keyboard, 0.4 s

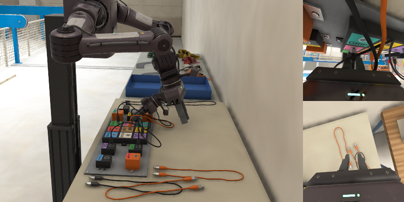R 122 419 1119, 36 93 -8, -23 0 -97, 25. L -77 609 1623, -79 59 -18, 20 -2 -98, 13. Base. Camera 670, 1 31 95, 100 -2 0

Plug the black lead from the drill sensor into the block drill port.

L> f13 j1 x13
